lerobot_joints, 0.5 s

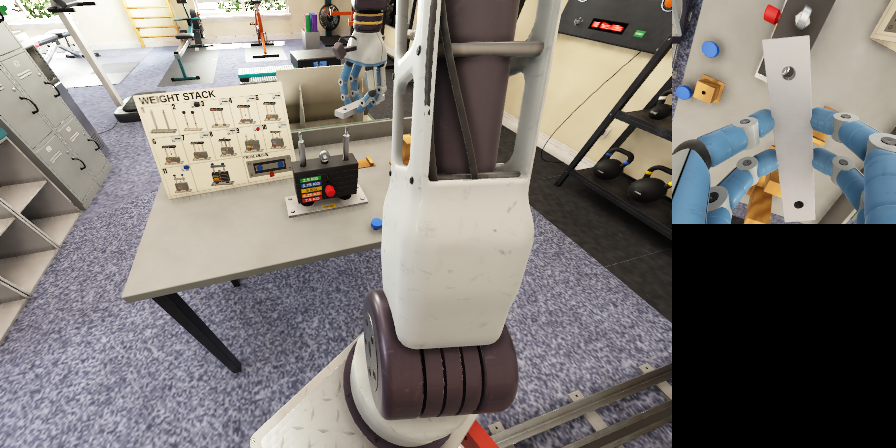R joints 37 22 87 0 71 -39, 751 -340 1080, 0 0 -100, 100 3 0, 23, tips 19 -13 145, 18 26 146, -18 29 145, -18 -11 145. Torso joints 356. Base. Head -41 46. Camera 292 138 1329, 53 -45 -72, -65 -76 0
{"j1.pos": 37.2, "j2.pos": 22.0, "j3.pos": 86.7, "j4.pos": 0.1, "j5.pos": 71.5, "j6.pos": -39.0, "grip.pos": 18, "thumb_x.pos": 18.5, "thumb_y.pos": -13.1, "thumb_z.pos": 144.8, "index_x.pos": 18.4, "index_y.pos": 26.1, "index_z.pos": 145.8, "middle_x.pos": -18.4, "middle_y.pos": 28.5, "middle_z.pos": 145.5, "ring_x.pos": -18.4, "ring_y.pos": -10.7, "ring_z.pos": 145.0, "t1.pos": 356.2, "forward.pos": 0.0, "left.pos": 0.0, "turn_left.pos": 0.0, "pan.pos": -40.5, "tilt.pos": 46.1}

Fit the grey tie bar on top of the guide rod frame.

{"j1.pos": 27.2, "j2.pos": 16.7, "j3.pos": 95.4, "j4.pos": 0.7, "j5.pos": 67.8, "j6.pos": -1.5, "grip.pos": 7, "thumb_x.pos": 18.5, "thumb_y.pos": 13.4, "thumb_z.pos": 129.1, "index_x.pos": 18.4, "index_y.pos": -16.4, "index_z.pos": 123.4, "middle_x.pos": -18.4, "middle_y.pos": -13.3, "middle_z.pos": 126.5, "ring_x.pos": -18.4, "ring_y.pos": 27.1, "ring_z.pos": 119.2, "t1.pos": 356.2, "forward.pos": 0.0, "left.pos": -0.1, "turn_left.pos": 0.0, "pan.pos": -40.5, "tilt.pos": 46.1}
